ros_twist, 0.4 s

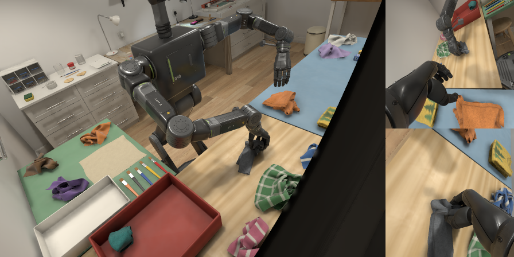R 405 69 825, -6 -33 -94, 20 92 -33, 5, tips 16 39 123, 21 59 125, 4 58 124, -12 56 121, -28 57 109. L 331 374 1003, 4 -7 -100, -47 88 -8, 44, tips 15 -17 124, 21 -76 126, 4 -77 125, -13 -77 122, -28 -79 109. Base. Camera 843 -561 1619, -63 44 -64, 68 72 -17

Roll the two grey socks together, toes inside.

right_twist: {linear: {x: 0.006, y: 0.017, z: -0.001}, angular: {x: -0.50, y: 0.09, z: -0.01}}
right_gripper: {position: 0.000}
right_thumb: {thumb_x: 0.000, thumb_y: 0.000, thumb_z: 0.000}
right_index: {index_x: 0.000, index_y: 0.000, index_z: 0.000}
right_middle: {middle_x: 0.001, middle_y: -0.003, middle_z: 0.000}
right_ring: {ring_x: 0.000, ring_y: -0.003, ring_z: 0.000}
right_little: {little_x: 0.000, little_y: -0.003, little_z: 0.000}
left_twist: {linear: {x: 0.000, y: 0.000, z: 0.000}, angular: {x: 0.00, y: 0.00, z: 0.00}}
left_gripper: {position: 0.044}
left_thumb: {thumb_x: 0.000, thumb_y: 0.000, thumb_z: 0.000}
left_index: {index_x: 0.000, index_y: 0.000, index_z: 0.000}
left_middle: {middle_x: 0.000, middle_y: 0.000, middle_z: 0.000}
left_ring: {ring_x: 0.000, ring_y: 0.000, ring_z: 0.000}
left_little: {little_x: 0.000, little_y: 0.000, little_z: 0.000}
cmd_vel: {linear: {x: 0.000, y: 0.000}, angular: {z: 0.000}}
